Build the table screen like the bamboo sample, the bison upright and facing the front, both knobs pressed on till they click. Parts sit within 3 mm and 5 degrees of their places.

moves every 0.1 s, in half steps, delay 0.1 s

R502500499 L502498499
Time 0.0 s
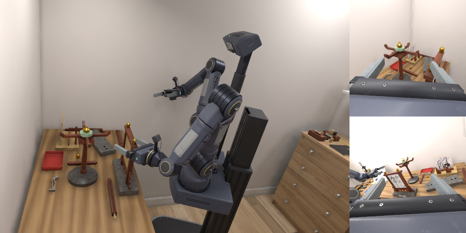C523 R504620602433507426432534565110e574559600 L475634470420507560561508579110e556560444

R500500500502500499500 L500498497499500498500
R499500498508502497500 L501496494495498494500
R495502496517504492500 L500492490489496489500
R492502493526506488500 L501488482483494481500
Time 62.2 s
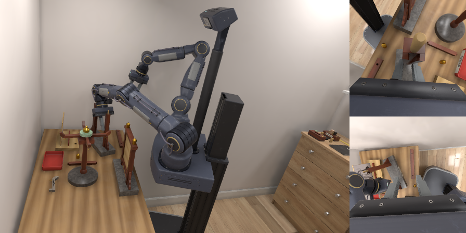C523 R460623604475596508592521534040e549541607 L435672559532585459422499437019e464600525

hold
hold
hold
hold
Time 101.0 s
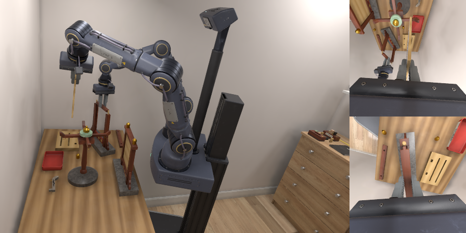C523 R424642574500600500422500437017e493548584 L416583483481586547405496468005e503549446

R503480500
R503482500
R501484502
R501488502
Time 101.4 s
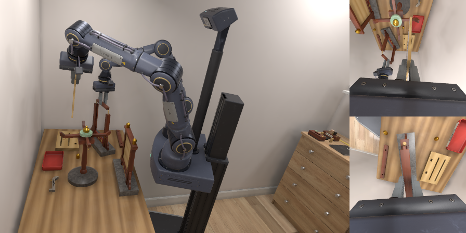C523 R424638574500600500422500437017e495547584 L416583483481586547405496468005e503549446

R503492500
hold
hold
hold
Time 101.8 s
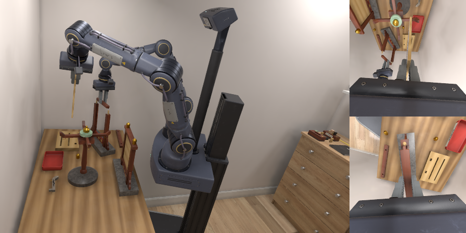C523 R424637574500600500422500437017e495547585 L416583483481586547405496468005e503549446

R501500502501500502500
R501502502502500503500
R501504502502498503500
R501506502502498503500
R501506502
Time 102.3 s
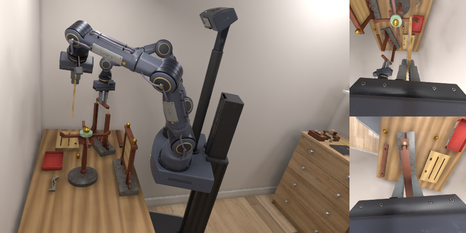C523 R424638574499600502423500436017e495547584 L416583483481586547405496468005e503549446

R504506502
R504506502
R501508502
R501510502
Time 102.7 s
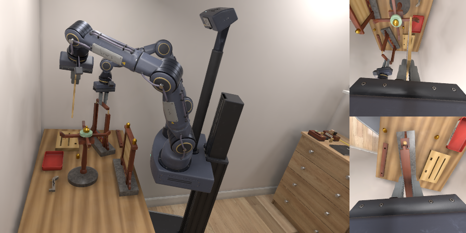C523 R424639574498600502423500436017e495547584 L416583483481586547405496468005e503549446

R503510500
R503510500
R503510500
R503510500
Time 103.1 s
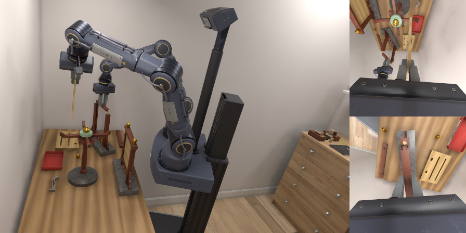C523 R424642574498600502423500436017e494548584 L416583483481586547405496468005e503549446

R503510500
R501510502
R501510502
R503510500
